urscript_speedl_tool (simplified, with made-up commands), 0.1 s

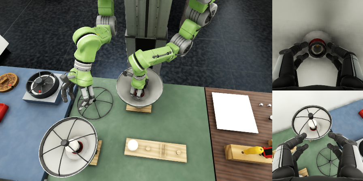R -257 550 251, -32 74 -59, -87 0 49, 57, tips 18 -37 146, 18 36 147, -18 36 147, -18 -36 147. L 6 723 398, 0 100 0, 42 0 91, 51, tips 18 34 147, 18 -34 147, -18 -34 146, -18 34 146. Base. Camera 890, -1 88 48, 100 2 0

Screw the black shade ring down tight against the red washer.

right: speedl(in_tool([0.000, 0.000, 0.000, 0.00, 0.00, 0.00]), a=5)
right: rq_move(138)
right: set_thumb([0.000, 0.000, 0.000])
right: set_index([0.000, 0.000, 0.000])
right: set_middle([0.000, 0.000, 0.000])
right: set_ring([0.000, 0.000, 0.000])
left: speedl(in_tool([0.004, -0.001, 0.002, 0.03, 0.03, 0.08]), a=5)
left: rq_move(171)
left: set_thumb([0.000, 0.000, 0.000])
left: set_index([0.000, 0.000, 0.000])
left: set_middle([0.000, 0.000, 0.000])
left: set_ring([0.000, 0.000, 0.000])
set_base([0.000, 0.000, 0.00])
